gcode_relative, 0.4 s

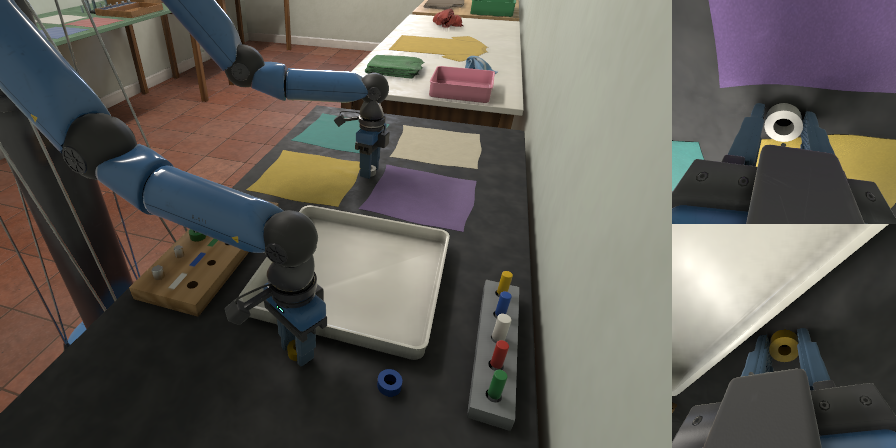R 626 -272 13, 0 0 -100, 87 -49 0, 32. L 584 360 13, 0 0 -100, -17 -99 0, 44. Base. Camera 829 -702 594, -25 78 -58, 95 31 0

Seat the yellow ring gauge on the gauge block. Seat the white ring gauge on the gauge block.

T1 G91 G1 X-0.8 Y-0.3 Z0.0 A0.0 B0.0 C0.0 S27.6
T2 G91 G1 X-0.7 Y-0.3 Z0.8 A0.0 B0.0 C0.0 S35.8
